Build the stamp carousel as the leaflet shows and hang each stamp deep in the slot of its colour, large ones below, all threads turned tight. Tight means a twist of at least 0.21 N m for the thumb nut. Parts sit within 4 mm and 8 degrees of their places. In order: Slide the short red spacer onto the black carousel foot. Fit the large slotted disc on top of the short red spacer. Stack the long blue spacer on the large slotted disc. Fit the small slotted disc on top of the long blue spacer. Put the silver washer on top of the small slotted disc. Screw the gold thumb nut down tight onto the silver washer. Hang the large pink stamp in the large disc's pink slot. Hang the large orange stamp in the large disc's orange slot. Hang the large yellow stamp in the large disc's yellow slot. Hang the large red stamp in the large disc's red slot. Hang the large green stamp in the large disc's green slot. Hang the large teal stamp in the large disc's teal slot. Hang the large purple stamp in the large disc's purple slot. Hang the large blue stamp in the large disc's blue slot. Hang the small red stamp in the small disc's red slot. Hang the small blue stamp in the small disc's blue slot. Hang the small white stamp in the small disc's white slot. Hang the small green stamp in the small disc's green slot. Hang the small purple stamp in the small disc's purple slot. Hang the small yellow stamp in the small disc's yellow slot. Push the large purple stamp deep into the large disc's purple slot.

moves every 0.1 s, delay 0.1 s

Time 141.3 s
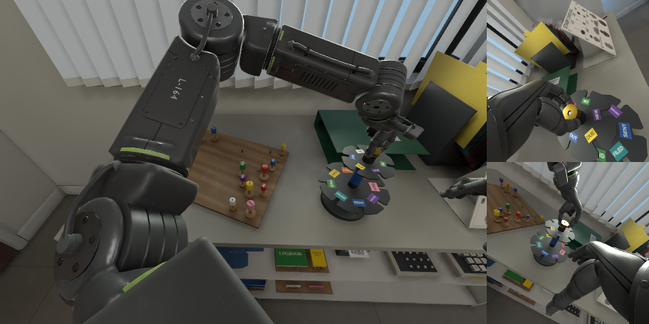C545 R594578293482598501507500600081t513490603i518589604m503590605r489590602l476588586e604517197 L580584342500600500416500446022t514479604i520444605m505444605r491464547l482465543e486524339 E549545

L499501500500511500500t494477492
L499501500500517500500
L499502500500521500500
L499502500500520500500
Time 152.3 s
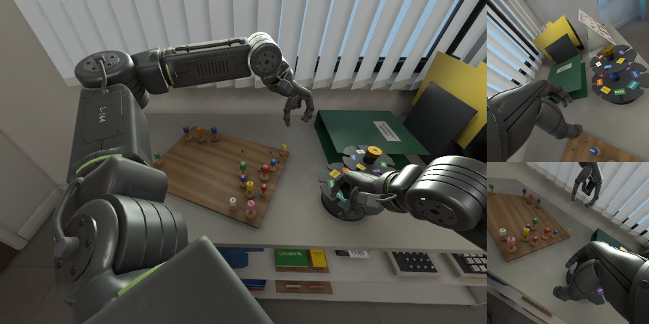C545 R546597313478598499500501600026t513512605i513565605m505537563r491534555l482533550e603558231 L530579370508599491412503453042t513488604i520433605m505433605r492466556l482467550e435544340 E549545

R436527524501497502500 L433509536496487499500
R436526525501497502500 L432509536496487499500
R436527525501497502500 L432510535496487498500
R438526524501497502500 L432510535496487498500
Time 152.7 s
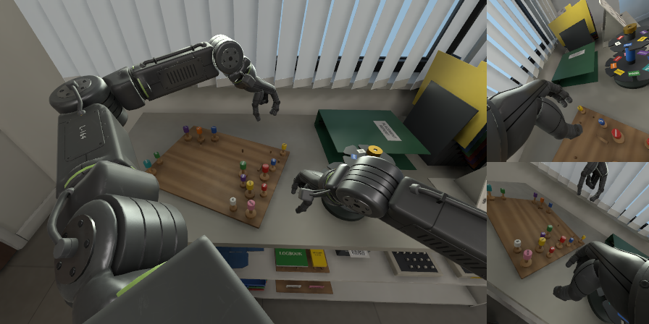C545 R528603320477597498497501600026t513512605i513566605m505537563r491534556l482533551e595561242 L513581380512599488418503443042t513488604i520433605m505433605r492466556l482467550e426551335 E549545

R444524521e457515534 L432510535496487498500
R452522518501498501500 L433509536496487499500
R462518514 L433510536496487499500
R472515510501499501500e474516513 L434510534496488499500e490512491
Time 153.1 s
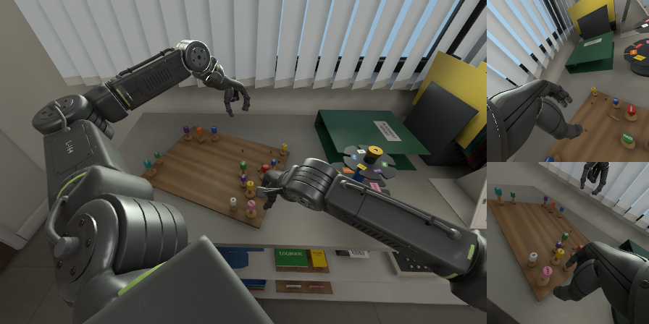C545 R511611327475597498494501600026t513512605i513566605m505537563r491534556l482533551e583567253 L493584391516598485426502432042t513488604i520433605m505433605r492466556l482467550e419558329 E549545

R482510506e482518507 L442510530497489499500e494510494
R489506503e488517503 L452509524497491499500
R495503501e493512501 L466507517498493499500
L478505510
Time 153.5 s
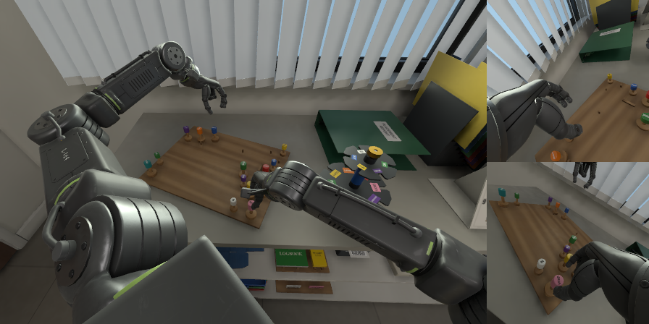C545 R505615329474597498493500600026t513512605i513566605m505537563r491534556l482533551e576572256 L475588400520597483435500424042t513488604i520433605m505433605r492466556l482467550e416561327 E549545

L488503505
hold
hold
hold
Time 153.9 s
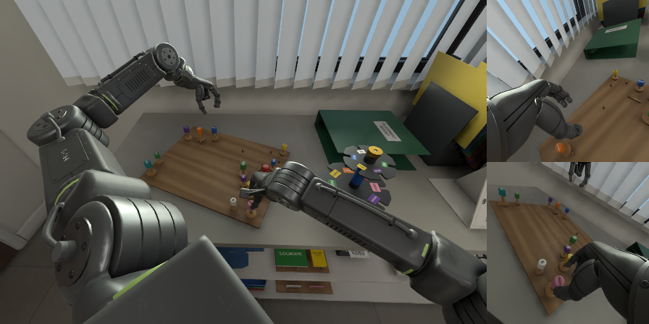C545 R505615329474597498493500600026t513512605i513566605m505537563r491534556l482533551e575573256 L471589402520596483437500423042t513488604i520433605m505433605r492466556l482467550e416562326 E549545

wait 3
R501499498
L501498498
hold
hold
L500499498
